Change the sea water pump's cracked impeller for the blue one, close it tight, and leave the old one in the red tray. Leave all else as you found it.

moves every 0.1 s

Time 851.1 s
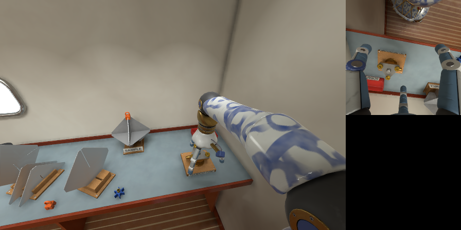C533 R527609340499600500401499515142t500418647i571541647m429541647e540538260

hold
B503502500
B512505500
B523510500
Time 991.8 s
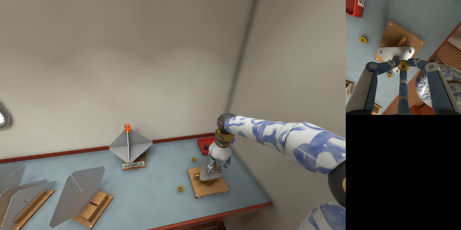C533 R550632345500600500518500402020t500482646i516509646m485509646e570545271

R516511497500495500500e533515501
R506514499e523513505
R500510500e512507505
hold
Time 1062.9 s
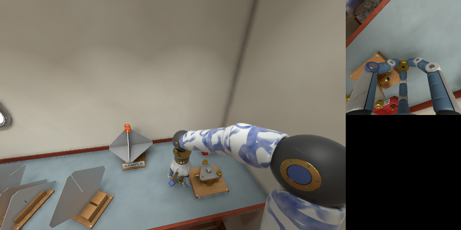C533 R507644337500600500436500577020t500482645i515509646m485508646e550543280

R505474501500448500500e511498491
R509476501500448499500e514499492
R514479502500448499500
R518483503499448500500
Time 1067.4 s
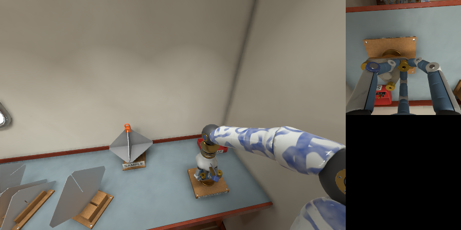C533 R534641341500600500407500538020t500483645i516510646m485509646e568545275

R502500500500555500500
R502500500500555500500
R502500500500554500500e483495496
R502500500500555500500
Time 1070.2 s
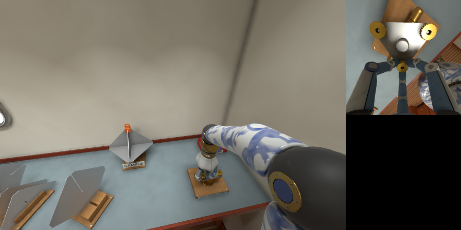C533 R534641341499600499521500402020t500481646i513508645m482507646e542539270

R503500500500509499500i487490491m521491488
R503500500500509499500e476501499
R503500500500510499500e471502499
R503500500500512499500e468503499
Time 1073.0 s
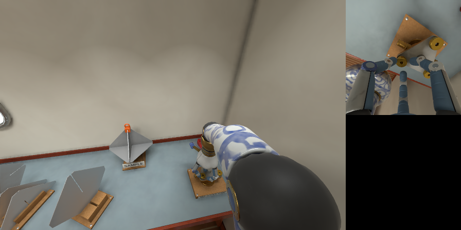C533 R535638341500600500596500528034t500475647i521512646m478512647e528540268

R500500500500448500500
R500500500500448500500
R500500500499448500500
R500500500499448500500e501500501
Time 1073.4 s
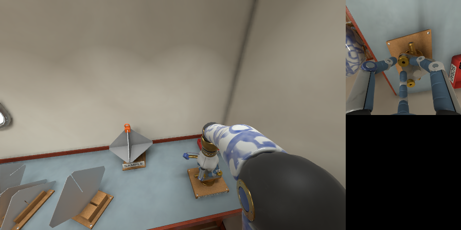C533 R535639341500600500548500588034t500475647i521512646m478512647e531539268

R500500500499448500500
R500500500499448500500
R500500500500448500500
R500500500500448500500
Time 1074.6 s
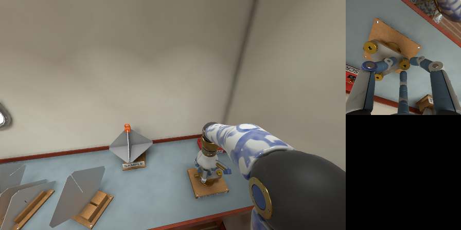C533 R535638341500600500405500470034t500475647i521512646m478512647e535539268

R500500500500448500500
R500500500500448500500
R501500500500450500500
R500499500500461500500
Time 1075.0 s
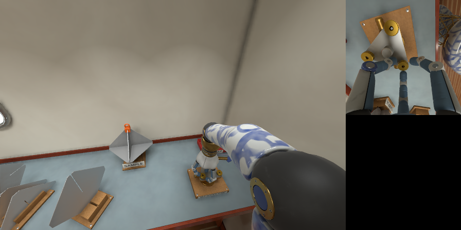C533 R534639341500600500451500413034t500475647i521512646m478512647e535539268

R499499500500473500500
R500500500500478500500
R500500500500479500500
R500500500500481500500e505500501
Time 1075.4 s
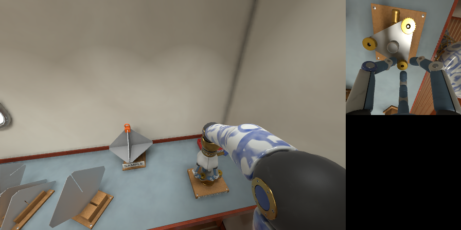C533 R534639341500600500480500402034t500475647i521512646m478512647e536539268

R500501500499486500500e512500502
R500501500500490500500e516500501
R500500500500492500500e516500501
R500500499500493500500e516500501
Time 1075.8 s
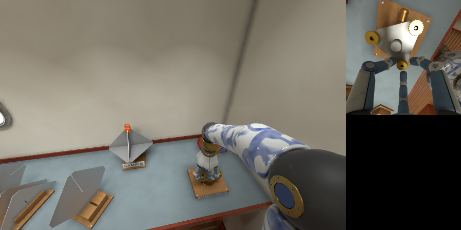C533 R534639341501600500498500400034t500475647i521512646m478512647e541539269

R500500500500493501500e518501501
R499500500500493501500e518502502
R499499500500493500500e518502502
R499499500500493500500e517502502
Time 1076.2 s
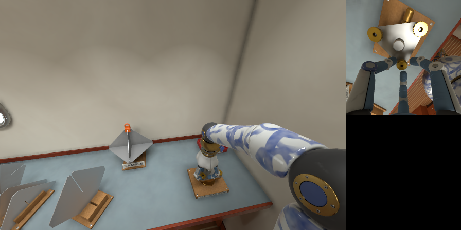C533 R534639341501600500510500400034t500475647i521512646m478512647e549540270

R500499500500493501500e516502502
R499500500500493501500e515503502
R499500500500493500500e516503503
R500500500500493500500e516503503
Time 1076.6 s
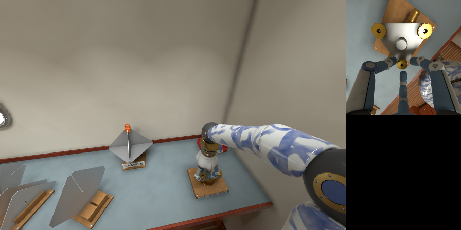C533 R534639341501600500521500402034t500475647i521512646m478512647e556541271

R500500500500493501500e516504503
R500500500500493500500e515505503
R500500500500490500500e521507506
R499502500500486500500e531512510
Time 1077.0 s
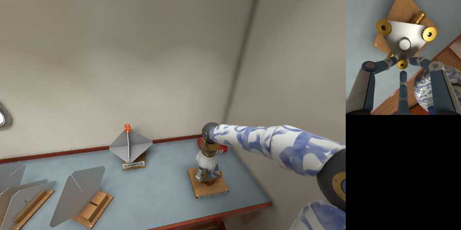C533 R534639341500600500534500406034t500475647i521512646m478512647e564543272

R500502501500487500500e529513509
hold
hold
hold
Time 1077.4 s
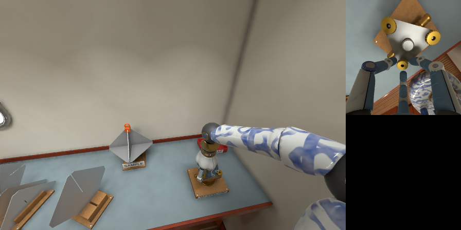C533 R534639341500600500542500409034t500475647i521512646m478512647e571546275

R499503500t500506500i497498501m504497500e504502503
R497506499e507504505
Rt500506500i496497500m505497500
R499501500t500501500i495497500m505498500
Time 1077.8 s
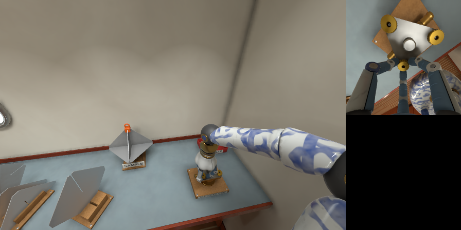C533 R534641341500600500542500409025t500480647i518510647m483510647e573547276

Rt500500499i495497500m505498500
Rt500503499i498499499m502499499
Rt500510496i491495495m508495495
R500500500500503500500t500516493i484490490m516491490
R500500500500522501500t500518491i479488487m520488487e504502501
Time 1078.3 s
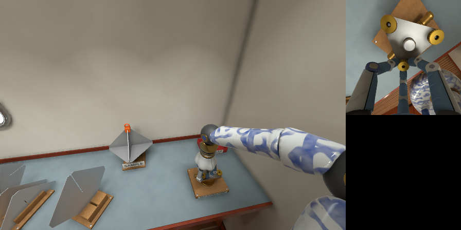C533 R534641341500600500540500408021t500481647i516510647m484509646e572547276

R500499500500543500500m519489488e495497498
R501499500500553500500t500517492m518488489
R501499499500554500500e468486490
R501499499500554500500
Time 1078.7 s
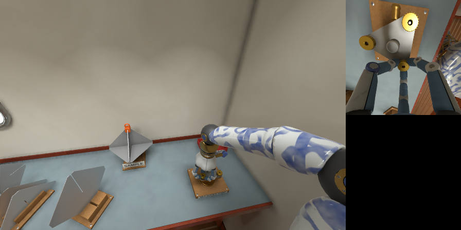C533 R534641341500600500469500405020t500482646i516508646m485509646e565544274

R501499499500555500500
R501499499500555500500
R501499499500554500500
R501499499500554500500
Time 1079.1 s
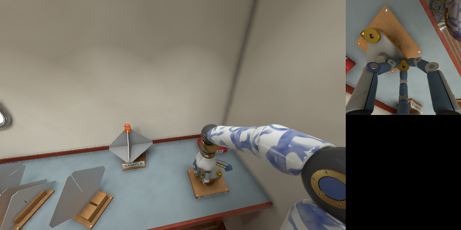C533 R534641341500600500409500459020t500482646i516509646m485509646e556541272

R501499499500554500500
R501499499500554500500m519486488
R501499499500554500500
R501499499500554500500
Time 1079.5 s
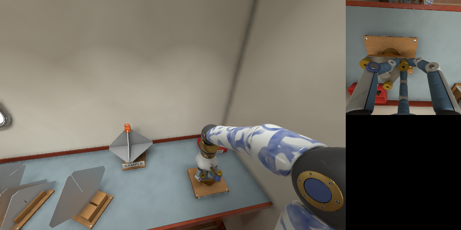C533 R534641341500600500408500538020t500483646i516509646m485509646e551540271

R501499499500555500500
R501499499500555500500
R501499499500554500500
R501499500500554500500
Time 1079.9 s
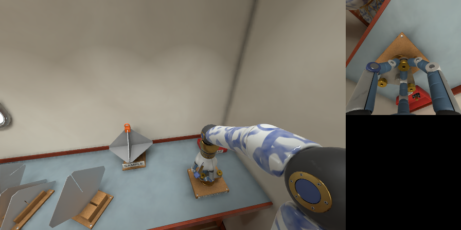C533 R534641341500600500466500594020t500483646i516509646m485510646e548540270

R501499500500554500500
R501499499500554500500
R501499499500554500500i479490488m517486488
R501499500501554500500
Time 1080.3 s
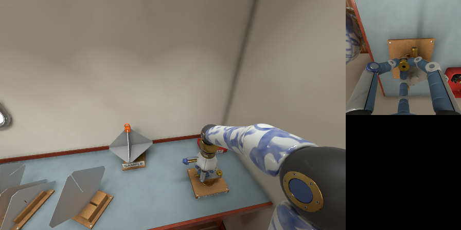C533 R534641341500600500536500593020t500483646i517509646m486509646e547540270

R501499500501554500500
R501499500500554500500
R501499500500554500500
R501499500501554500500
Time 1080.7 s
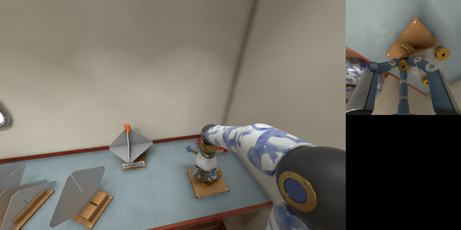C533 R534641341500600500596500527020t500482647i516509646m485509646e545539270

R501499500501555500500e501499499
R501499500500555500500
R501499500500555500500
R501499500500554500500
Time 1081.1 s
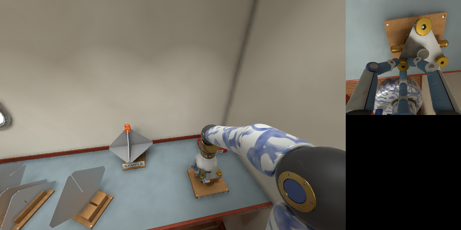C533 R534641341500600500585500447020t500482647i516509646m485508646e545539270

R501499499500551500500
R501499499500535499500
R501499500500518499500
R501499500500510500500
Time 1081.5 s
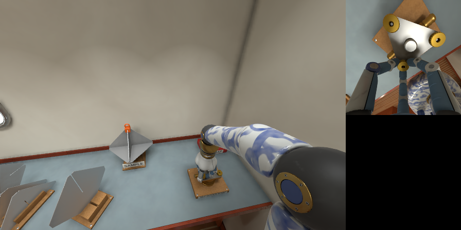C533 R533641341500600500545500411020t500482647i515509646m484508646e544539270

R501499499500508500500
R501499499500507500500
R501499500500507500500
R501499499499508499500
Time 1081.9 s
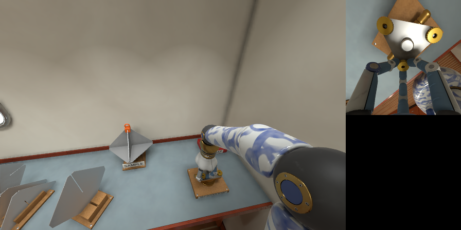C533 R533641341499600501534501406020t500482647i515509646m484508646e544539270

R501499499499508499500e495500500
R502500499500507500500e490500499
R502500499500507500500
R502500499500508499500
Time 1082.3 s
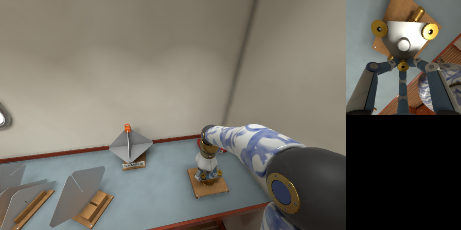C533 R534641341500600500524500403020t500482647i515509646m484508646e541539270

R502500499499508499500e478501499
R501499499500508500500i483491490e476501499
R501499499500511500500e473502499
R502499499500513499500e469504499
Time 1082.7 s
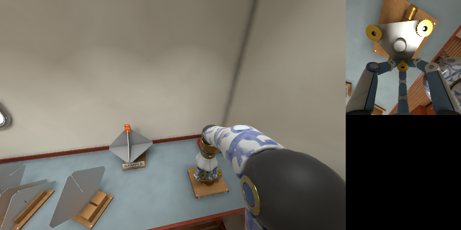C533 R533641341499600500508500400020t500482647i514509646m483507646e531540269

R502499499500514498500e468506499
R502499499500514499500e468507500
R502498499500514499500e467509502
R502498499500514499500e466511502
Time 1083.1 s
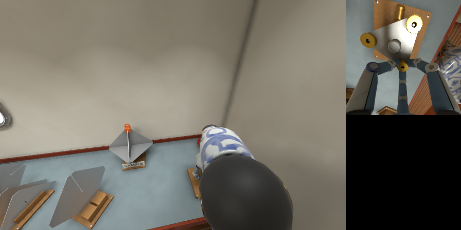C533 R533641341500600500486500401020t500482647i514509646m483508646e518543269

R502498499500514499500i484489490m521488488e466513503
R502498499500511499500e472512503
R502498499500506500500
hold
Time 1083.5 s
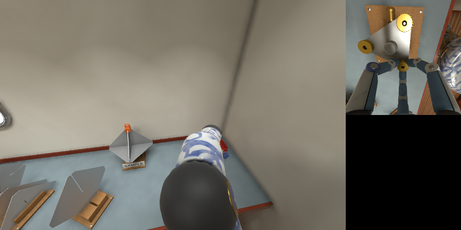C533 R533641341500600501470500405020t500482647i514509646m483508646e507547270

hold
R503497499t500510496i491494495m513493494e495503500
R503496499499498499500t500501500i499499500m501499500e492504500
R502493499499491499500t500499500i501500500m500500499e494503499
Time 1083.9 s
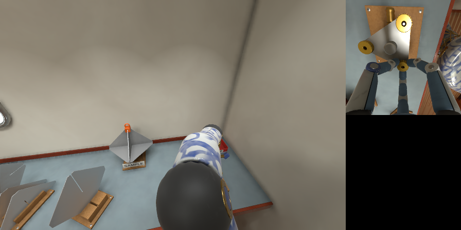C533 R534641341500600500471500404022t500481647i514509646m482509647e506548270

R502491499500482500500t500499500i502501500m500500499e495501498
R501494500500467500500t500498500i502501500m501500499e504497497
R500499500499454500500t500497499i503502500m499501499
R500500500499449500500t500495499i505503500m497503500
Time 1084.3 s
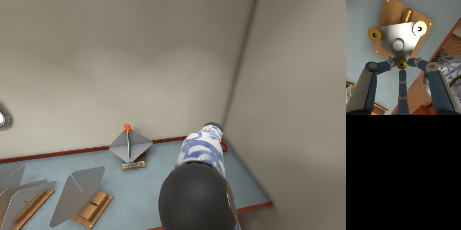C533 R534639341500600500517500401025t500479647i516510646m481509647e508546269

R500500500500448500500i505502500e533486495
R500500500500448500500
R500500500499448500500m500501500
R499500500499448500500
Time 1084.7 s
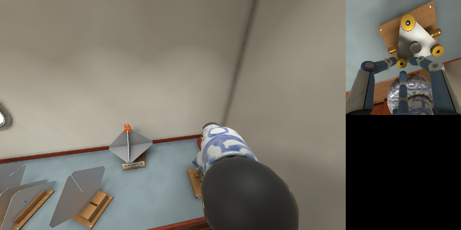C533 R534639341500600500582500443034t500475646i521512646m478512647e520542268

R499500501500448500500
R500500500500448500500
R500500500499449500500
R500499500499449500500
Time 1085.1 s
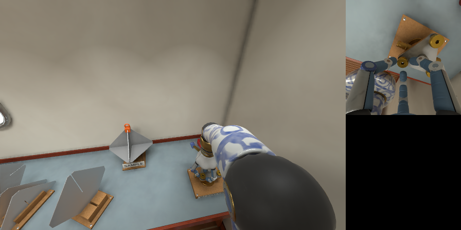C533 R534639341500600500598500518034t500475646i521512646m478512647e527540268

R500499500500448500500
R500500500500448500500
R500500500499448500500
R500500500499448500500
